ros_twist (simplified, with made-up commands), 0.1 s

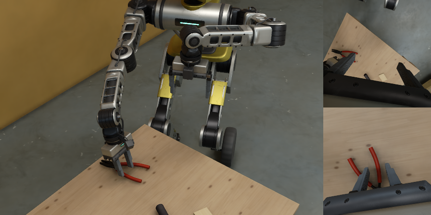R 642 -110 42, 9 24 -97, 94 -35 0, 42. L 467 77 281, 0 0 -100, 0 100 0, 110. Camera 1696 319 1174, -76 -21 -61, -25 97 -2

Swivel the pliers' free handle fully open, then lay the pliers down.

right_twist: {linear: {x: 0.009, y: -0.006, z: -0.023}, angular: {x: 0.21, y: -0.16, z: -0.25}}
right_gripper: {position: 0.042}
left_twist: {linear: {x: 0.000, y: 0.000, z: 0.000}, angular: {x: 0.00, y: 0.00, z: 0.00}}
left_gripper: {position: 0.110}
